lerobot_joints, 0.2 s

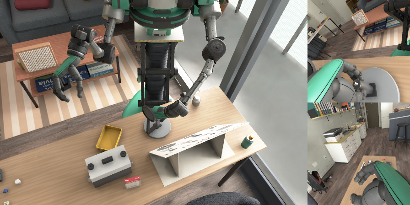R joints 46 13 6 102 -4 -90 70, 622 -347 496, 69 30 -66, 41 -91 1, 27, tips 15 26 125, 24 67 126, 7 68 126, -10 40 66, -21 39 59. L joints 65 10 -89 48 113 -68 -94, 460 -22 83, -2 -1 -100, 49 87 -2, 18, tips 16 -30 124, 24 -62 125, 6 -63 125, -10 -43 56, -22 -42 51. Torso joints 365. Base. Camera 1107 -125 1109, -59 7 -80, 5 100 4
{"right_j1.pos": 46.5, "right_j2.pos": 13.1, "right_j3.pos": 6.0, "right_j4.pos": 102.1, "right_j5.pos": -3.9, "right_j6.pos": -90.2, "right_j7.pos": 70.2, "right_grip.pos": 28, "right_thumb_x.pos": 14.7, "right_thumb_y.pos": 25.6, "right_thumb_z.pos": 124.5, "right_index_x.pos": 23.5, "right_index_y.pos": 67.4, "right_index_z.pos": 125.7, "right_middle_x.pos": 6.7, "right_middle_y.pos": 68.0, "right_middle_z.pos": 125.7, "right_ring_x.pos": -9.7, "right_ring_y.pos": 40.1, "right_ring_z.pos": 65.8, "right_little_x.pos": -21.4, "right_little_y.pos": 39.3, "right_little_z.pos": 59.4, "left_j1.pos": 64.6, "left_j2.pos": 9.8, "left_j3.pos": -88.9, "left_j4.pos": 47.5, "left_j5.pos": 113.1, "left_j6.pos": -67.9, "left_j7.pos": -94.1, "left_grip.pos": 19, "left_thumb_x.pos": 15.5, "left_thumb_y.pos": -29.7, "left_thumb_z.pos": 123.8, "left_index_x.pos": 23.6, "left_index_y.pos": -61.6, "left_index_z.pos": 125.4, "left_middle_x.pos": 6.0, "left_middle_y.pos": -63.5, "left_middle_z.pos": 124.6, "left_ring_x.pos": -10.0, "left_ring_y.pos": -43.2, "left_ring_z.pos": 56.0, "left_little_x.pos": -22.0, "left_little_y.pos": -42.0, "left_little_z.pos": 50.9, "t1.pos": 364.9, "forward.pos": 0.0, "left.pos": 0.0, "turn_left.pos": 0.0}

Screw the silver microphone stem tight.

{"right_j1.pos": 46.5, "right_j2.pos": 13.1, "right_j3.pos": 6.0, "right_j4.pos": 102.1, "right_j5.pos": -3.9, "right_j6.pos": -90.2, "right_j7.pos": 70.2, "right_grip.pos": 29, "right_thumb_x.pos": 14.6, "right_thumb_y.pos": 25.7, "right_thumb_z.pos": 124.5, "right_index_x.pos": 23.5, "right_index_y.pos": 67.4, "right_index_z.pos": 125.8, "right_middle_x.pos": 6.7, "right_middle_y.pos": 68.7, "right_middle_z.pos": 125.5, "right_ring_x.pos": -9.8, "right_ring_y.pos": 40.0, "right_ring_z.pos": 65.6, "right_little_x.pos": -21.2, "right_little_y.pos": 39.2, "right_little_z.pos": 59.2, "left_j1.pos": 65.3, "left_j2.pos": 3.8, "left_j3.pos": -88.6, "left_j4.pos": 38.2, "left_j5.pos": 112.8, "left_j6.pos": -75.3, "left_j7.pos": -103.9, "left_grip.pos": 3, "left_thumb_x.pos": 14.4, "left_thumb_y.pos": -38.7, "left_thumb_z.pos": 121.6, "left_index_x.pos": 22.3, "left_index_y.pos": -55.1, "left_index_z.pos": 123.4, "left_middle_x.pos": 6.0, "left_middle_y.pos": -60.4, "left_middle_z.pos": 123.6, "left_ring_x.pos": -10.3, "left_ring_y.pos": -42.7, "left_ring_z.pos": 55.7, "left_little_x.pos": -21.6, "left_little_y.pos": -41.9, "left_little_z.pos": 51.1, "t1.pos": 364.8, "forward.pos": 0.1, "left.pos": 0.0, "turn_left.pos": 0.0}
